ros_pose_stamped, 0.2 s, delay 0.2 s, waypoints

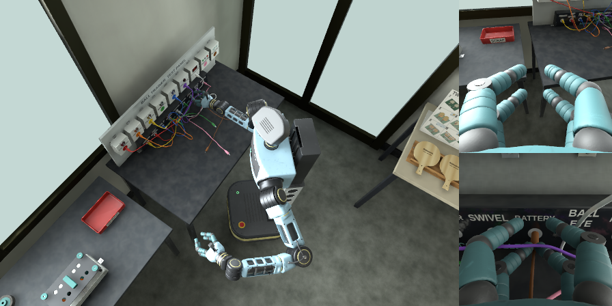R 391 -591 67, 77 -61 -19, -62 -78 0, 26, tips 19 -22 131, 19 20 131, -19 6 130, -19 -10 131. L 399 360 255, 58 -70 -42, -77 -64 0, 21, tips 19 19 131, 19 -19 131, -19 -19 131, -19 19 131. Base. Camera 343 672 1731, -7 -45 -89, -99 11 3
right_pose: {position: {x: 0.3908, y: -0.5914, z: 0.0672}, orientation: {x: 0.729, y: -0.254, z: 0.600, w: 0.209}}
right_gripper: {position: 0.0264}
right_thumb: {thumb_x: 0.0186, thumb_y: -0.0221, thumb_z: 0.1313}
right_index: {index_x: 0.0186, index_y: 0.0205, index_z: 0.1310}
right_middle: {middle_x: -0.0186, middle_y: 0.0062, middle_z: 0.1304}
right_ring: {ring_x: -0.0186, ring_y: -0.0099, ring_z: 0.1313}
left_pose: {position: {x: 0.3990, y: 0.3596, z: 0.2549}, orientation: {x: 0.762, y: -0.357, z: 0.490, w: 0.227}}
left_gripper: {position: 0.0214}
left_thumb: {thumb_x: 0.0186, thumb_y: 0.0187, thumb_z: 0.1313}
left_index: {index_x: 0.0186, index_y: -0.0189, index_z: 0.1311}
left_middle: {middle_x: -0.0186, middle_y: -0.0191, middle_z: 0.1310}
left_ring: {ring_x: -0.0186, ring_y: 0.0188, ring_z: 0.1310}
base: {forward: 0.0000, left: 0.0000, turn_left: 0.000}

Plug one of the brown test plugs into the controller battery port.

right_pose: {position: {x: 0.3867, y: -0.5887, z: 0.0672}, orientation: {x: 0.725, y: -0.253, z: 0.605, w: 0.211}}
right_gripper: {position: 0.0280}
right_thumb: {thumb_x: 0.0186, thumb_y: -0.0219, thumb_z: 0.1311}
right_index: {index_x: 0.0186, index_y: 0.0221, index_z: 0.1309}
right_middle: {middle_x: -0.0186, middle_y: -0.0038, middle_z: 0.1265}
right_ring: {ring_x: -0.0186, ring_y: 0.0011, ring_z: 0.1273}
left_pose: {position: {x: 0.4028, y: 0.3572, z: 0.2549}, orientation: {x: 0.761, y: -0.362, z: 0.487, w: 0.228}}
left_gripper: {position: 0.0218}
left_thumb: {thumb_x: 0.0186, thumb_y: 0.0189, thumb_z: 0.1313}
left_index: {index_x: 0.0186, index_y: -0.0192, index_z: 0.1312}
left_middle: {middle_x: -0.0186, middle_y: -0.0194, middle_z: 0.1311}
left_ring: {ring_x: -0.0186, ring_y: 0.0192, ring_z: 0.1311}
base: {forward: 0.0005, left: 0.0002, turn_left: 0.001}
